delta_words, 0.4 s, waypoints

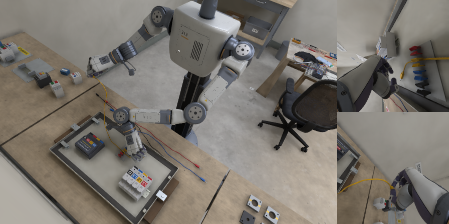R -280 681 755, -57 82 9, -64 -37 -67, 0, tips 15 36 107, 19 55 109, 6 45 62, -10 43 56, -22 42 51. L -1 886 462, 61 79 -1, 2 0 100, 6, tips 17 -32 106, 18 -62 108, 6 -43 74, -10 -40 66, -21 -39 60. Base. Camera 942, 11 76 64, 99 -14 0

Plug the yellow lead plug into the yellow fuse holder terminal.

R right 0 tipaway 0t505523485i506477479m500499501r500499500l501500500 L down 34 away 4 ccw 7 open 1i500500500m500500499r500500500l501500500 B500500500
